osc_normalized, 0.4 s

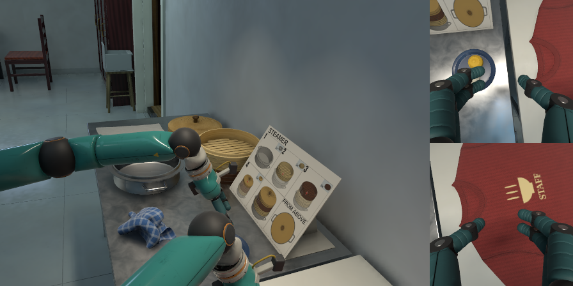R 743 -70 199, 47 -5 -88, -11 -99 0, 48, tips 0 -33 145, 12 32 147, -12 32 147. L 768 216 221, 46 -4 -88, -10 -100 -1, 49, tips 0 34 146, 12 -32 147, -12 -32 147. Base. Camera 484 -472 764, 30 86 -42, 95 -31 6

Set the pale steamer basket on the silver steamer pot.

[0.000, 0.000, 0.000, 0.000, 0.000, 0.000, 0.22, 0.000, 0.000, 0.000, 0.000, 0.000, 0.000, 0.000, 0.000, 0.000, 0.000, 0.000, 0.000, 0.000, 0.000, 0.000, 0.22, 0.000, 0.000, 0.000, 0.000, 0.000, 0.000, 0.000, 0.000, 0.000, 0.012, 0.136, -0.012]
